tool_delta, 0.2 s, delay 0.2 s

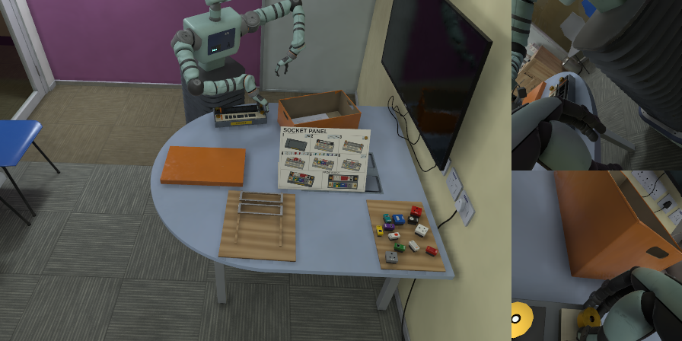R 61 1358 1945, 0 100 1, 86 0 -50, 16, tips 11 24 104, 20 52 106, 4 53 105. L 182 1288 2261, -1 100 0, 89 0 45, 37, tips 13 -14 104, 20 -64 106, 5 -64 105. Base. Camera 1419, 1 68 73, 100 -2 0

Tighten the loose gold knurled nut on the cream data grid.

R500500500499499583485t504521493i498488496m500493497 L500500500500500500501t500500500i500500500m500500500 B500500500
